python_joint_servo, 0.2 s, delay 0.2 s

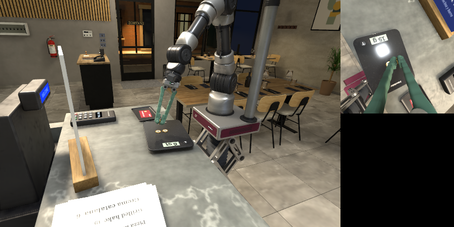R joints -31 13 -5 120 9 21 123, 495 241 72, 36 23 -90, 92 -28 29, 1. Torso joints 319. Camera 704 873 400, -34 -85 -41, -93 36 3
arm.servo_j([-0.539, 0.228, -0.081, 2.095, 0.156, 0.369, 2.143])
arm.gripper.move(0.001)
torso.move(0.319)

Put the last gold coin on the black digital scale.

arm.servo_j([-0.682, 0.183, -0.136, 2.260, 0.034, 0.242, 2.206])
arm.gripper.move(0.000)
